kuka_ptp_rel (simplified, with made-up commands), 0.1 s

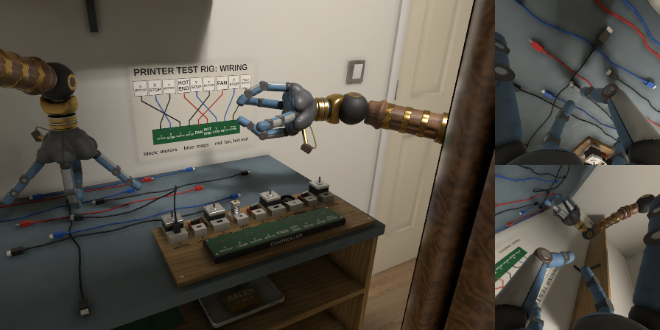R joints 85 39 -112 115 116 -34 -79, 584 -8 253, 33 94 0, 0 0 100, 24, tips 0 -22 179, 146 0 158, 0 22 179, -143 0 160. L joints 56 74 -106 85 75 -73 -157, 702 391 50, 0 0 -100, 98 -18 0, 22, tips 0 21 179, 146 0 158, 0 -20 179, -143 0 160. Torso joints 484. Base. Camera -176 386 451, 82 -44 -37, -47 -88 1

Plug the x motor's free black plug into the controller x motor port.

R: GRIP(24.3)
L: PTP_REL {A1 -0.20, A2 -0.66, A3 -0.28, A4 -0.71, A5 -0.47, A6 0.47, A7 -0.23}
L: GRIP(22.9)
